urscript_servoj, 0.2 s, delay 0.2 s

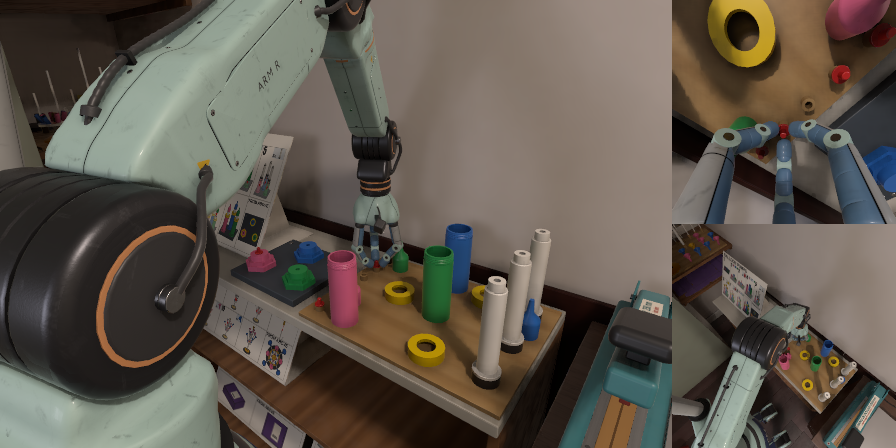R joints -32 48 84 -5 42 -78, 475 308 36, 0 0 -100, -40 91 0, 14, tips 0 -15 146, 13 7 147, -13 8 146. Torso joints 284. Base. Camera -22 -268 448, 52 75 -40, 81 -59 -5
servoj([-0.5513, 0.8371, 1.4590, -0.0938, 0.7394, -1.3690])
rq_move(229)
set_thumb([0.000, -0.015, 0.146])
set_index([0.013, 0.007, 0.147])
set_middle([-0.013, 0.008, 0.146])
set_torso([0.284])
set_base([0.000, 0.000, 0.0000])

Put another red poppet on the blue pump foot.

servoj([-0.5513, 0.8367, 1.4623, -0.0941, 0.7360, -1.3683])
rq_move(245)
set_thumb([0.000, -0.011, 0.146])
set_index([0.009, 0.005, 0.147])
set_middle([-0.009, 0.006, 0.146])
